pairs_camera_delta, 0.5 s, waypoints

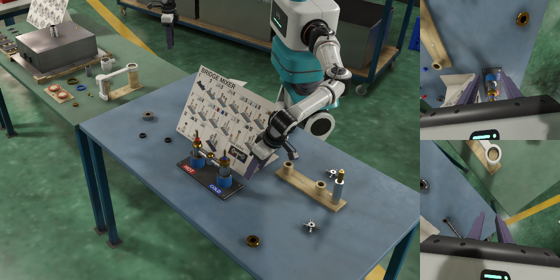R -190 -459 2200, 0 80 61, 11 -60 79, 32. L 148 102 1531, -26 60 76, -67 45 -59, 58. Base. Camera 1168, 0 -79 -61

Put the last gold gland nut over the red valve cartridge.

R: position x=+0 y=+0 z=+0 rotation rx=+0.1 ry=+0.0 rz=+0.0 | L: position x=+8 y=+79 z=-32 rotation rx=+3.2 ry=-34.4 rz=-15.4 grip=+5 | base forward=+0 left=+0 turn_left=+0.0
